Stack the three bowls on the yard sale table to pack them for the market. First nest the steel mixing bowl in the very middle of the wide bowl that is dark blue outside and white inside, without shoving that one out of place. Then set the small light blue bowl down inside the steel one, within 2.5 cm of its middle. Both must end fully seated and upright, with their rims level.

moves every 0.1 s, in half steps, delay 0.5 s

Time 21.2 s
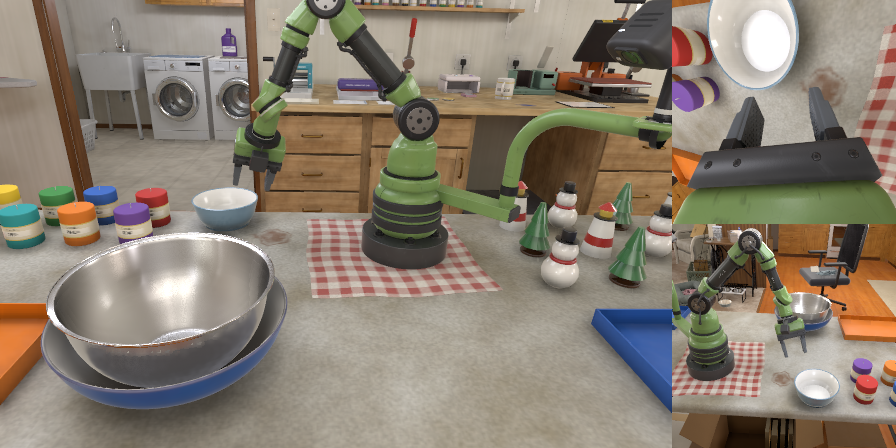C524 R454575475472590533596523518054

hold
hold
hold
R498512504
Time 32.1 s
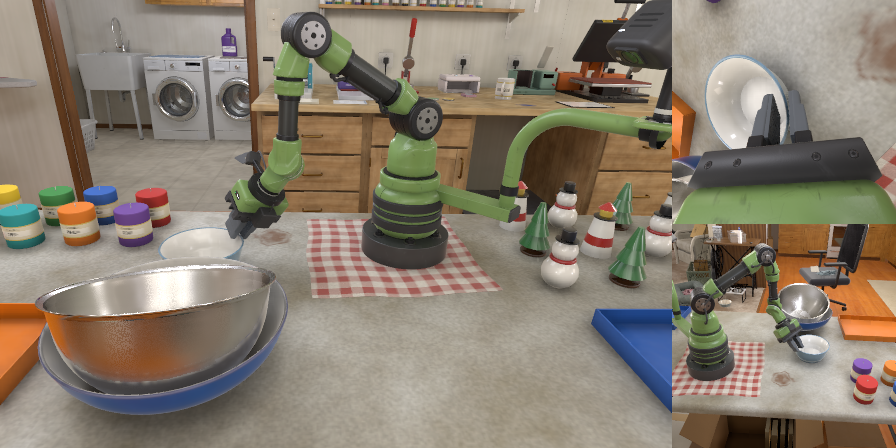C524 R451589443444580523571532562025

hold
R501502502
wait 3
R511484496
R522466487
R534444464496504498500
R538432441493508495505
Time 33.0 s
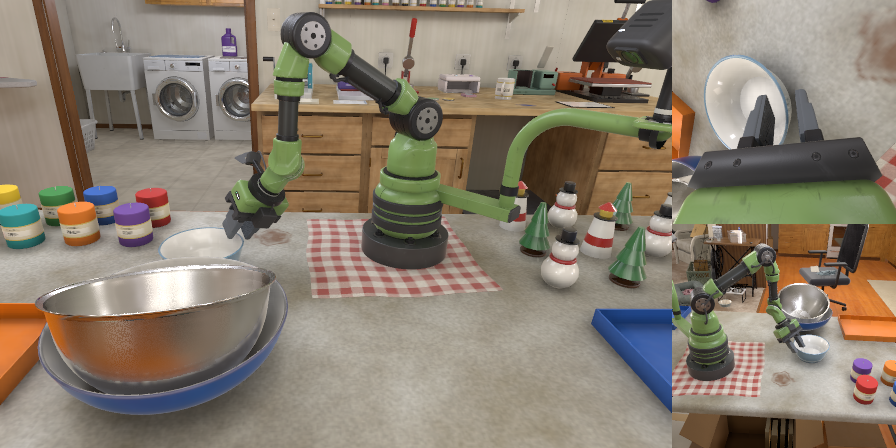C524 R451589444444580523571532562028

R534428420489512493500
R528430409488512491507
R522436399486514487500
R522438390485516486500
R526442381484518484507
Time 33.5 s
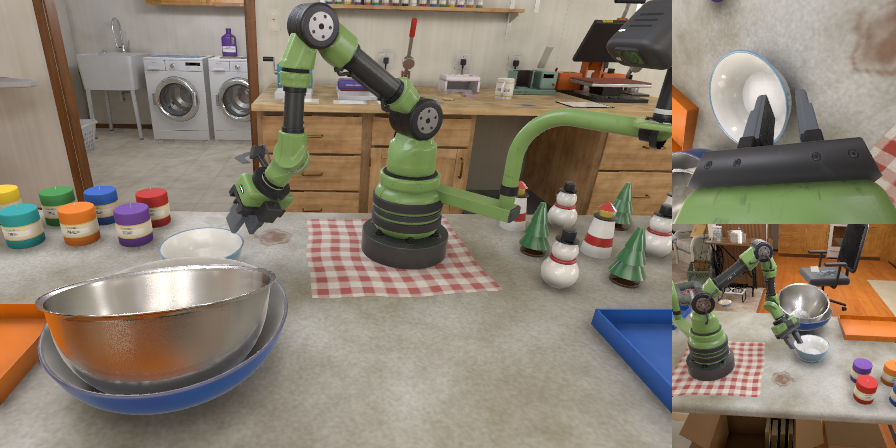C524 R454585441444580523572532562028

R531446373483518482500
R537452369483518480507
R543460366484518477500
R547468366486518476500
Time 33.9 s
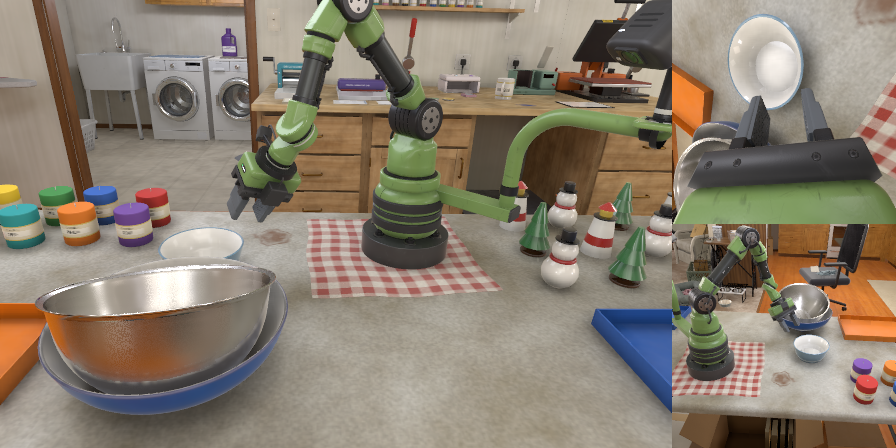C524 R459572427450583522577533554040

R552476366487518478500
R556490370490518478500
R558506374491516480500
R552522394494514482500
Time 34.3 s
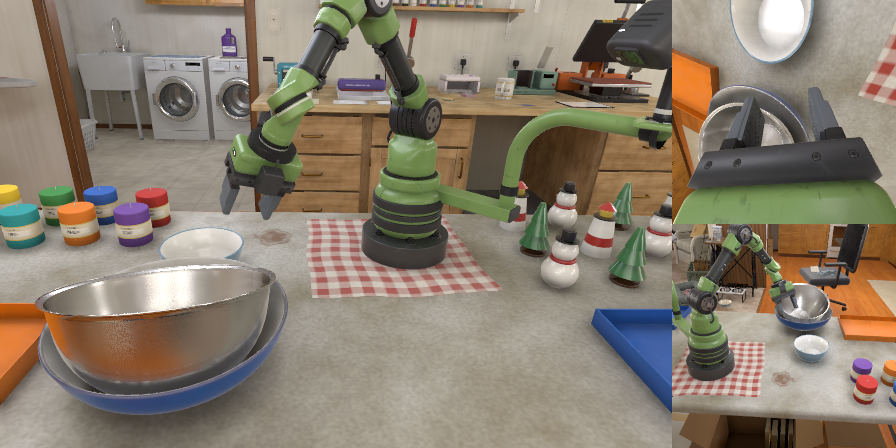C524 R463563407460589519586530542054

R537534421495510487500
R520534451
R509524476
R503510489499502498500
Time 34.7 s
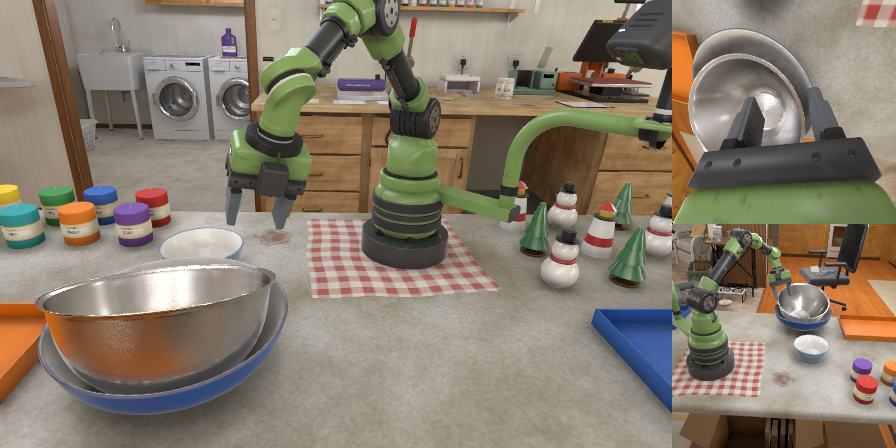C524 R472558385473595517593521531054

hold
hold
hold
R498518504500500500497
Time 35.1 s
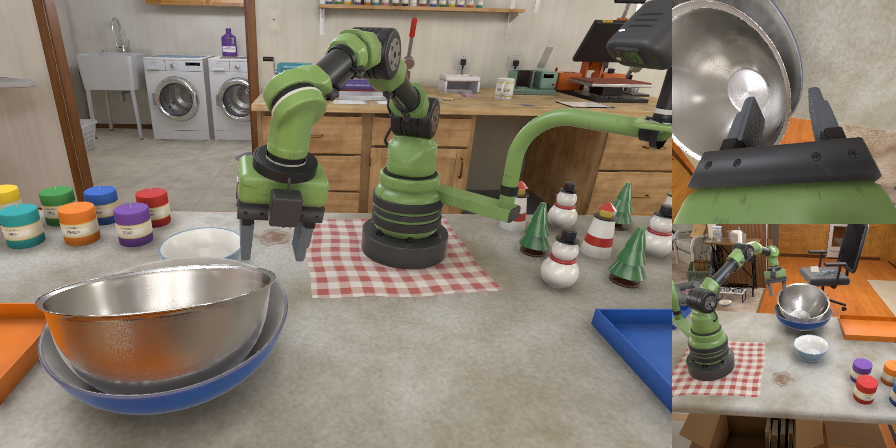C524 R479562370483597515596513524054

R494538506500500500494
R491556508
R489564509500500500497
R490560510
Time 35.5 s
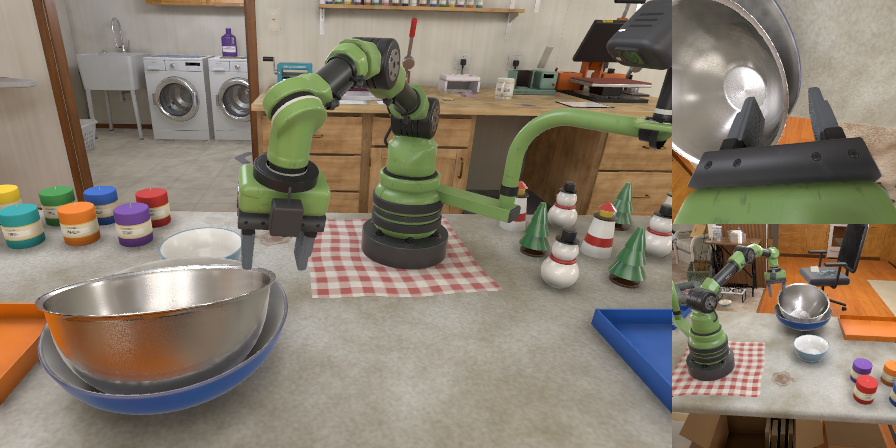C524 R479564368483597515596513523054

R491548508
R496528505
hold
R500504500
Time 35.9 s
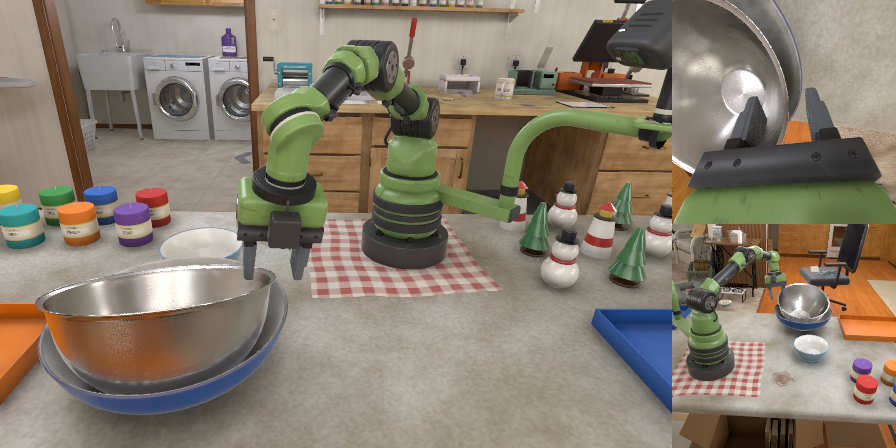C524 R479569369483597515596513523048

R500500500499500498460
R500500500500500500460
R500500500500500500466
hold
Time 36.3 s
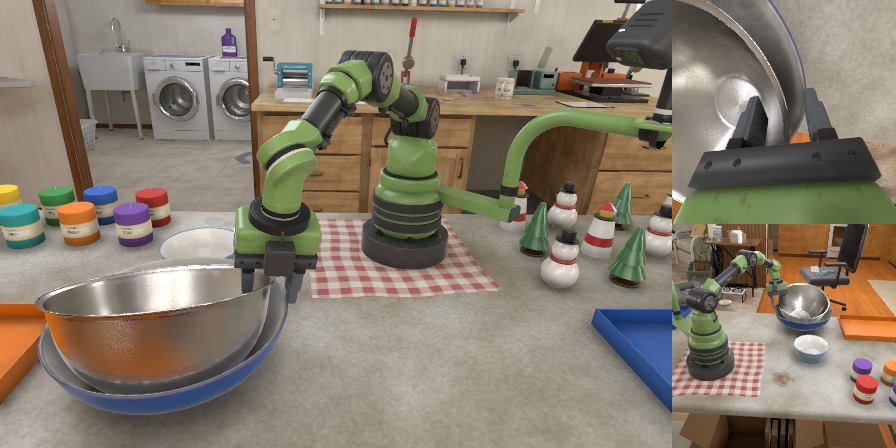C524 R477577370483597515596513523045

hold
hold
R499492503500498500500
R497484506501496502500
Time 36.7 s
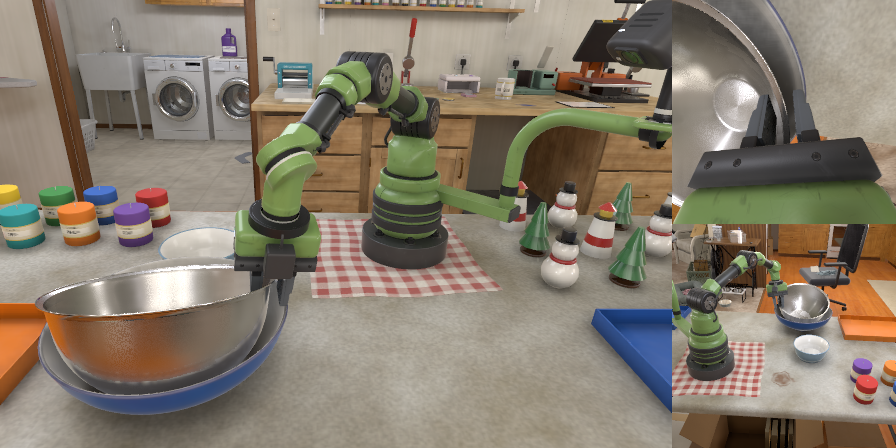C524 R477578371484598515596513523015

R495482515505488504500
R491484521507480508500
R487488529509474508500
R482488533510468510500
R480488537513466511500
R478488538514466513500
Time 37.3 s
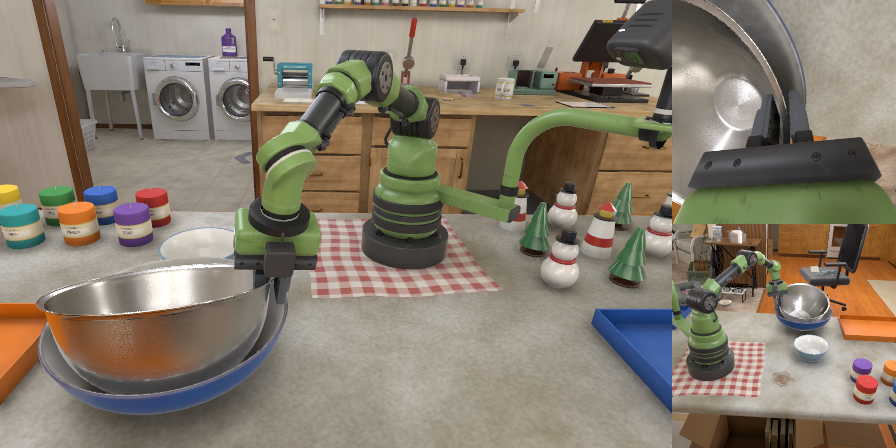C524 R477577371484597515596512524015

R475488537514466513500
R475488537514464513500
R473488537514464513500
R470488536513464511500
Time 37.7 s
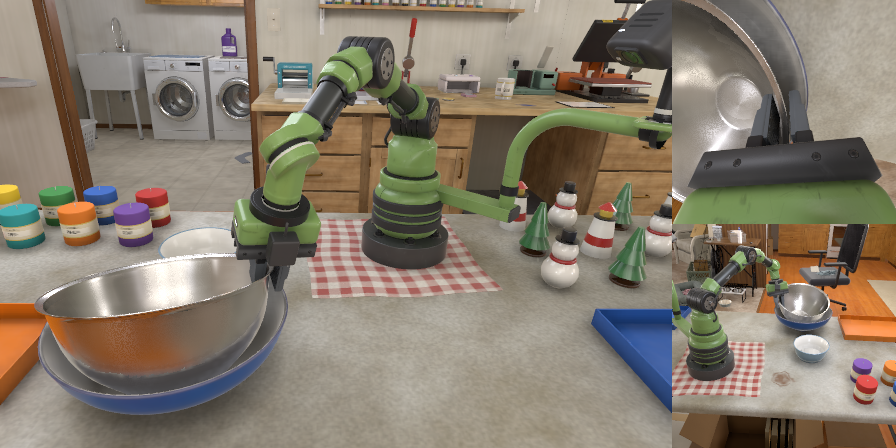C524 R475575376479596518591513538015

R467488535513466511500
R467488535513466511500
R470488531512468512500
R472490528510472510500
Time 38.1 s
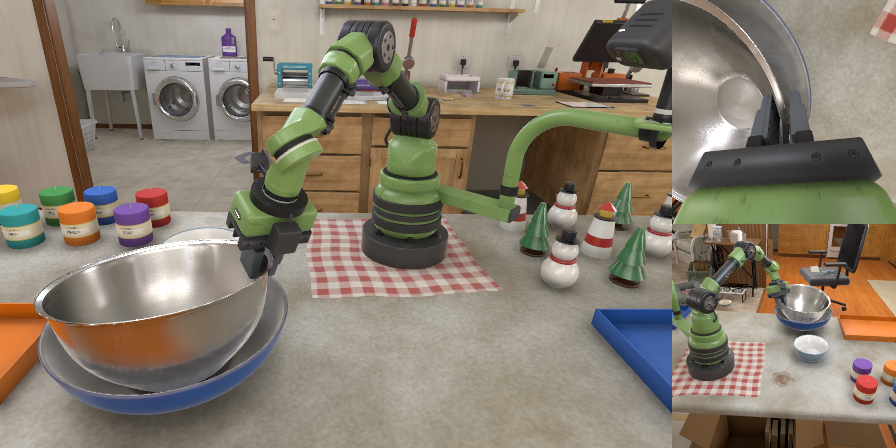C524 R471573382469593521580514558015

R478492522507480508500
R483494515506486506500
R491496508502492503500
R495498503499496503500
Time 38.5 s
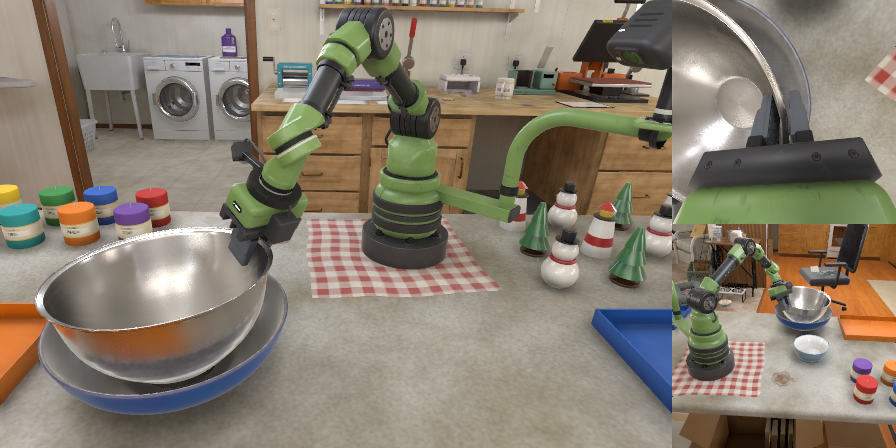C524 R466572389459589521565512575015

hold
R500498500497500502500
hold
R501496497497500502500
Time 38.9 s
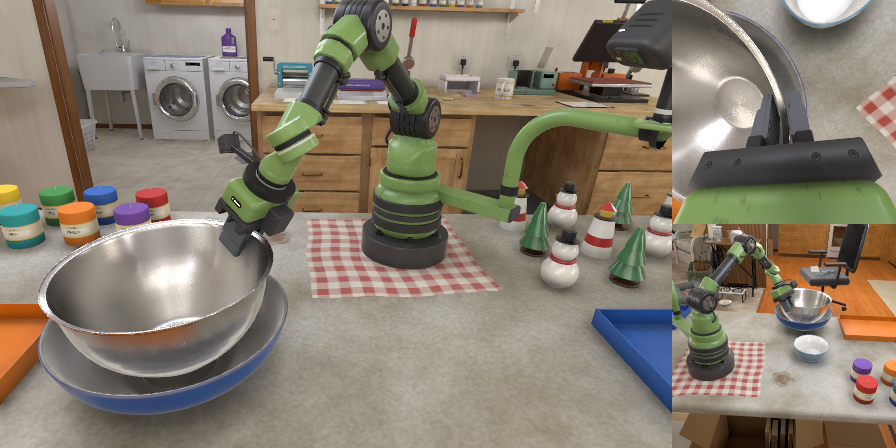C524 R462571393453586520554510584015

hold
R501504497497500502500
R501514497495500503500
R502524496493500504500
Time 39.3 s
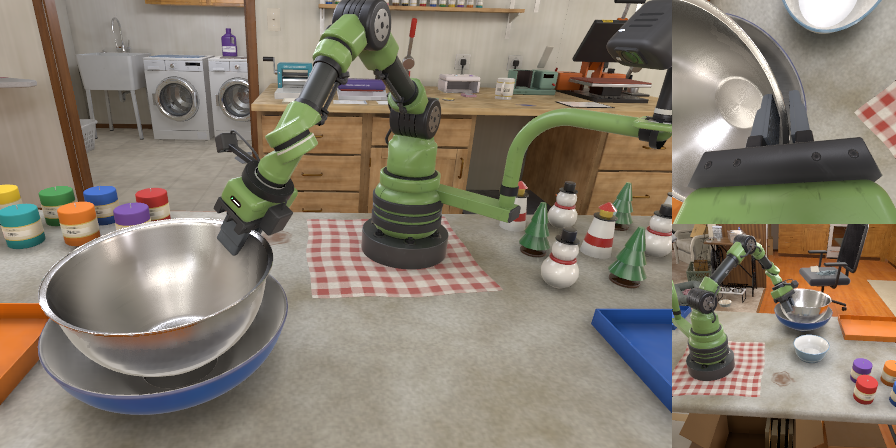C524 R461571393452586520552510585015

R502526496
R501524497
R499522498
R499514498
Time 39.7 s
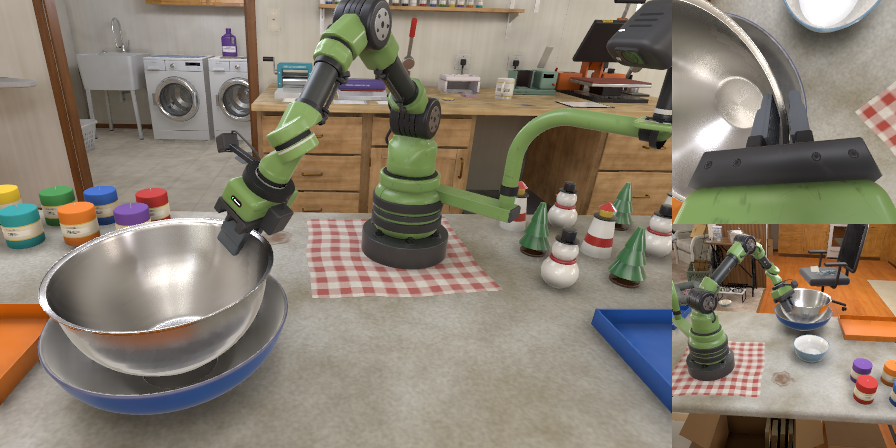C524 R462571393452586519552510585015

hold
R499502498498500501513
hold
hold
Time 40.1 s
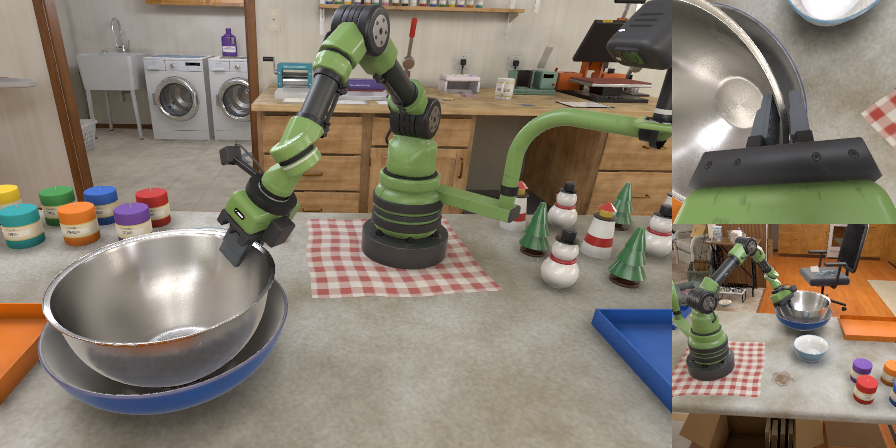C524 R462576393451585517552513585015

hold
hold
hold
R508486498
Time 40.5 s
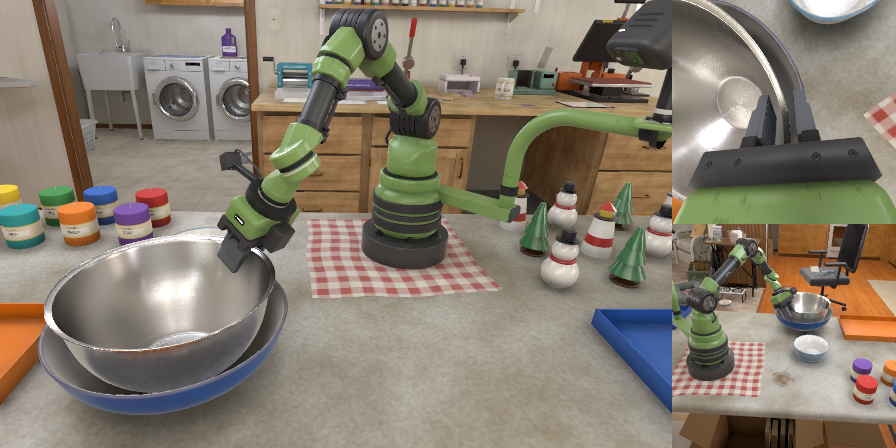C524 R462577393451585517552513584028

R519470496
R531444501500502500500
R533432513499508498507
R518444550495518499500
R497472587489528497511
R482502612486536496500
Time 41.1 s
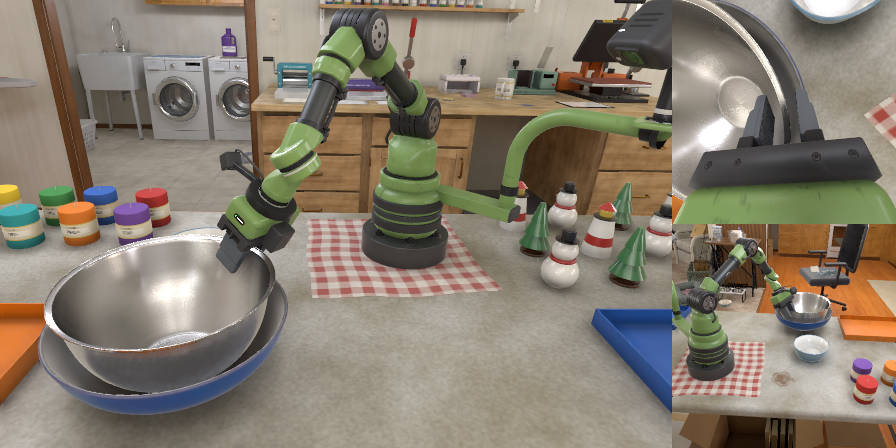C524 R462577393451585517552513584028

R474522619485540497510
R474536619485542497500
R475544616486544499500
R477552611486540499500
